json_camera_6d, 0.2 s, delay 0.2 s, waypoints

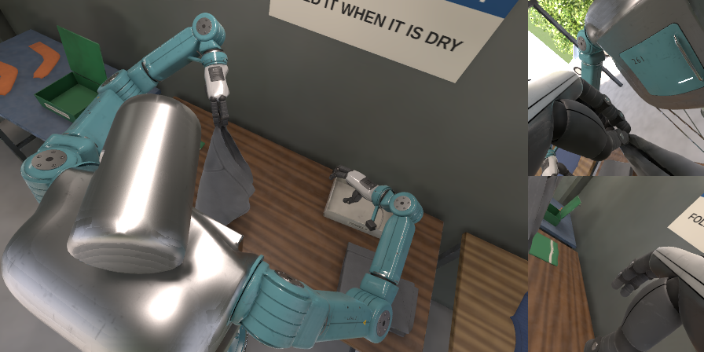R 243 39 915, -32 22 92, -46 -88 5, 69, tips 15 5 124, 21 89 125, 4 89 125. L -122 -148 767, -1 77 64, -31 -61 73, 0, tips 14 -45 122, 21 -53 124, 3 -53 124. Base. Camera 1166, 10 -57 -81
{"right": {"position": [0.243, 0.039, 0.915], "rotation": [-0.827, 0.414, -0.381, -0.464, -0.884, 0.047], "gripper": 0.069, "thumb": [0.015, 0.005, 0.124], "index": [0.021, 0.089, 0.125], "middle": [0.004, 0.089, 0.125]}, "left": {"position": [-0.122, -0.148, 0.767], "rotation": [-0.951, 0.189, -0.243, -0.308, -0.610, 0.730], "gripper": 0.000, "thumb": [0.014, -0.045, 0.122], "index": [0.021, -0.053, 0.124], "middle": [0.003, -0.053, 0.124]}, "base": [0.000, 0.000, 0.000]}

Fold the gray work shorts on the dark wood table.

{"right": {"position": [0.243, 0.039, 0.915], "rotation": [-0.824, 0.415, -0.386, -0.469, -0.881, 0.054], "gripper": 0.069, "thumb": [0.015, 0.004, 0.124], "index": [0.021, 0.089, 0.125], "middle": [0.004, 0.089, 0.125]}, "left": {"position": [-0.121, -0.149, 0.766], "rotation": [-0.951, 0.190, -0.243, -0.309, -0.613, 0.727], "gripper": 0.000, "thumb": [0.020, -0.074, 0.104], "index": [0.020, -0.032, 0.113], "middle": [0.004, -0.044, 0.119]}, "base": [0.000, 0.000, 0.000]}
